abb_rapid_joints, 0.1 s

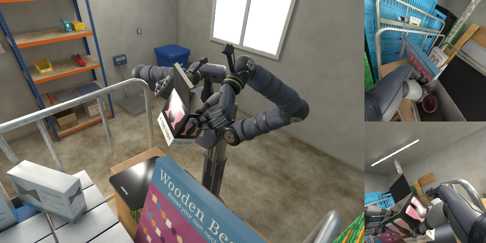R joints 134 6 -72 100 -140 83 -41, 420 171 1715, 59 79 -19, 74 -43 51, 96, tips 15 -12 123, 21 106 124, 4 106 125, -13 107 122, -28 104 102. L joints 6 137 42 88 108 -76 114, 471 315 1720, 73 -44 -52, -45 -89 12, 0, tips 16 -40 124, 21 -53 126, 4 -52 124, -12 -50 122, -28 -49 109. Torso joints 886. Camera 820 633 2071, -54 -58 -60, -74 67 1
T_ROB_R: MoveAbsJ [133.9,5.7,-71.5,100.0,-140.2,82.9,-40.6], vmax, fine, tool0;
T_ROB_R: g_MoveTo 96.0;
T_ROB_R: Set_thumb [14.9,-12.1,123.1];
T_ROB_R: Set_index [21.1,105.7,124.2];
T_ROB_R: Set_middle [3.9,106.3,125.3];
T_ROB_R: Set_ring [-12.5,106.7,121.6];
T_ROB_R: Set_little [-28.1,104.4,102.2];
T_ROB_L: MoveAbsJ [5.8,136.9,41.7,88.1,108.2,-75.9,113.8], vmax, fine, tool0;
T_ROB_L: g_MoveTo 0.0;
T_ROB_L: Set_thumb [15.8,-40.1,124.3];
T_ROB_L: Set_index [21.3,-52.6,126.2];
T_ROB_L: Set_middle [4.4,-51.6,123.5];
T_ROB_L: Set_ring [-12.4,-49.6,122.2];
T_ROB_L: Set_little [-27.9,-48.9,109.3];
Set_torso [886.1];

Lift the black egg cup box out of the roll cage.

T_ROB_R: MoveAbsJ [134.3,5.6,-72.6,100.3,-140.4,83.0,-39.6], vmax, fine, tool0;
T_ROB_L: MoveAbsJ [5.6,136.8,42.1,87.7,108.5,-75.3,113.8], vmax, fine, tool0;
T_ROB_L: Set_thumb [18.9,-74.1,106.4];
T_ROB_L: Set_index [19.1,-31.4,116.3];
T_ROB_L: Set_middle [4.1,-46.5,121.0];
T_ROB_L: Set_ring [-11.6,-45.0,120.1];
T_ROB_L: Set_little [-27.9,-48.8,109.3];
